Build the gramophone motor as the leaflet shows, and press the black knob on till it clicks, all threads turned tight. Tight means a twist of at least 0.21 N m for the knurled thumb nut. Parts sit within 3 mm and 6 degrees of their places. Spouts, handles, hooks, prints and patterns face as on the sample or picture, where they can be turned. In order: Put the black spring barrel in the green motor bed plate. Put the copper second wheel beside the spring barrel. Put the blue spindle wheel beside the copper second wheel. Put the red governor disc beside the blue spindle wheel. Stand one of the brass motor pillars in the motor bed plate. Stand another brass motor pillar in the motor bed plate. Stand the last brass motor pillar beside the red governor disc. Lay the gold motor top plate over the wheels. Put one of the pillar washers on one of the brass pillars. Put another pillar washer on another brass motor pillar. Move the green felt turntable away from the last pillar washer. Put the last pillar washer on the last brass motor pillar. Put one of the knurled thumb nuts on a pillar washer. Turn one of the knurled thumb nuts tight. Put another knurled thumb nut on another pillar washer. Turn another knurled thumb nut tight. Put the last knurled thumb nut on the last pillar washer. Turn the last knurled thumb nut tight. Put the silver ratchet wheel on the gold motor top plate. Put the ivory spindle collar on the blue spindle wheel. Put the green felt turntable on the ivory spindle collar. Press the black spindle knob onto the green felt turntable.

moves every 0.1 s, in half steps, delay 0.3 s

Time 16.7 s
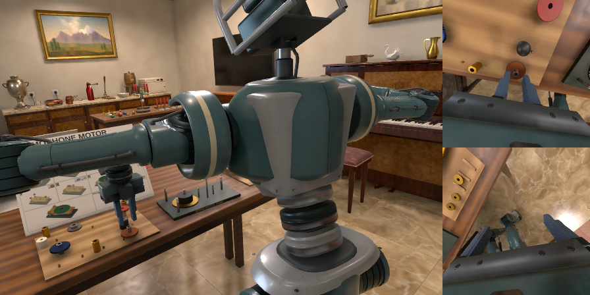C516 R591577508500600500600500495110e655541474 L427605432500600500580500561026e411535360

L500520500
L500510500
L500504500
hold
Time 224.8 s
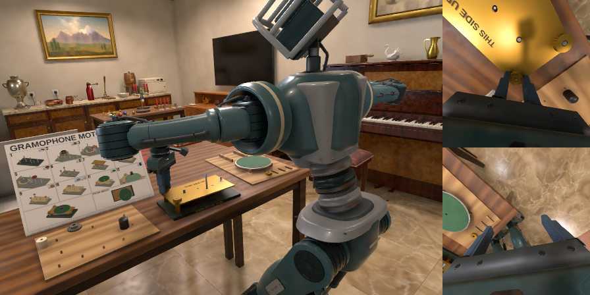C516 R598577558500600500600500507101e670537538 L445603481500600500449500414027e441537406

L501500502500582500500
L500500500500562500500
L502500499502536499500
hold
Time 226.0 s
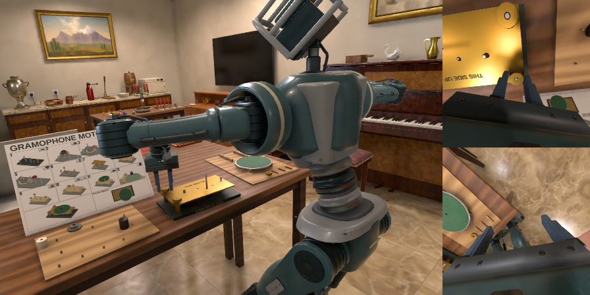C516 R598577558500600500600500507101e669537538 L445603481500600501407500464037e441536406

L500500500500376500500e500500500
L500500500500376500500
L500500500500376500500
L500500500500376500500e499496503
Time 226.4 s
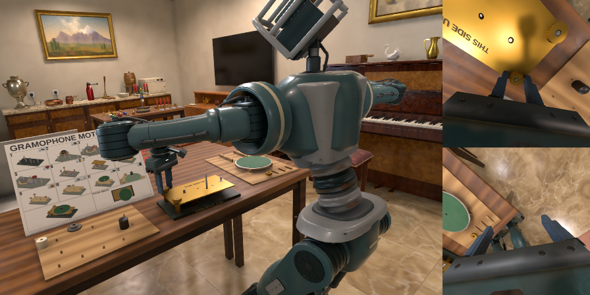C516 R598577558500600500600500507101e670537538 L446603481500600500467500406034e441537406

L500500500500376500500
L500500500500376500500
L500500500500376500500
L500500500500380500500
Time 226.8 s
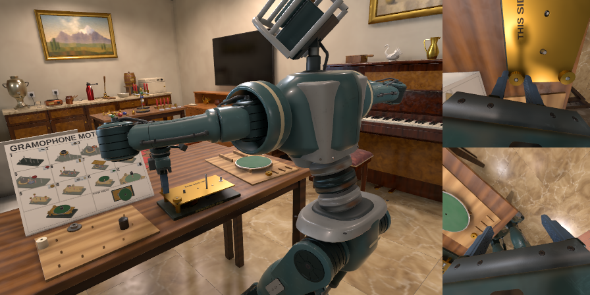C516 R598577558500600500600500507101e670537538 L445603481500600500553500415034e441537406

L500500500500402500500
L500500500500432500485
L500500500500482500500e499492498
L500500500500534500500
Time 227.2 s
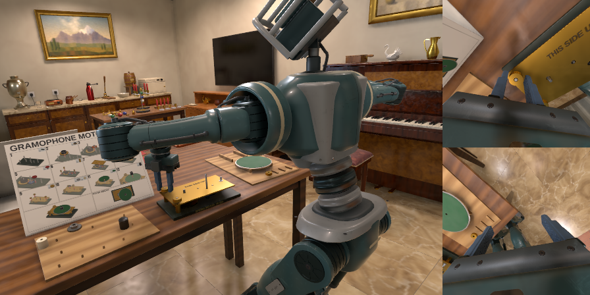C516 R598577558500600500600500507101e670537538 L446603481500600500599500484034e441538406

L500500500500578500500
L500500500499604498500
L500500500500616500500
L500500500500618500500
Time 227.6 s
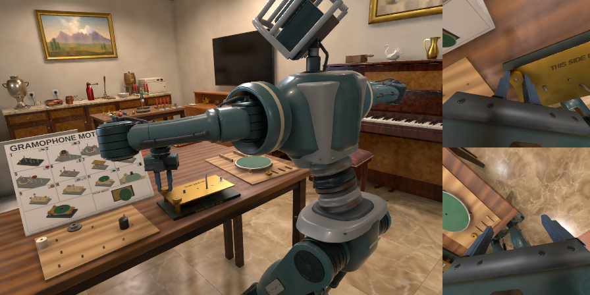C516 R598577558500600500600500507101e669537538 L445603481500600500599500486026e441537406

L500500500500620500500e499492498
L500500500500616500500
L500500500500596500490
L501500502500572500490
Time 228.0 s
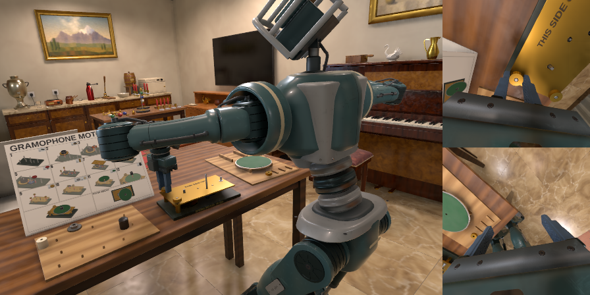C516 R598577558500600500600500507101e670537538 L445603481500600500558500418026e441537406

L500500500500540500500
hold
hold
hold
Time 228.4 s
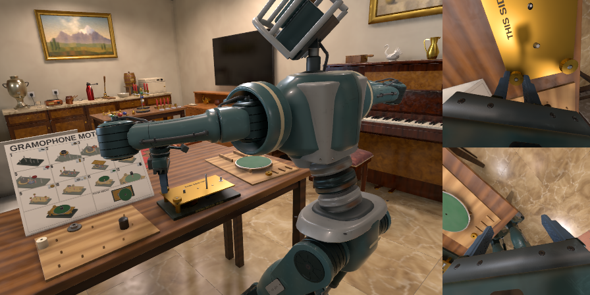C516 R598577558500600500600500507101e670537538 L445603481500600500501500400027e441537406

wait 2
L500500500500520500500
L500500500500544500500
L500500500500570500500
L500500500500588500490
